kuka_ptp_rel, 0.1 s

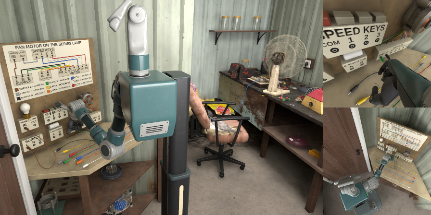R joints 12 5 56 109 -16 -88 53, 351 -555 894, 39 6 -92, -27 -95 -17, 22, tips 17 21 106, 17 72 108, 6 44 74, -10 40 66, -22 39 59. Torso joints 769. Base. Camera 249 788 1520, -32 -88 -35, -94 34 0

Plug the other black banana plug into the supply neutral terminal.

PTP_REL {A1 -3.47, A2 -0.34, A3 -3.76, A4 0.11, A5 0.57, A6 4.79, A7 2.86}
GRIP(22.2)
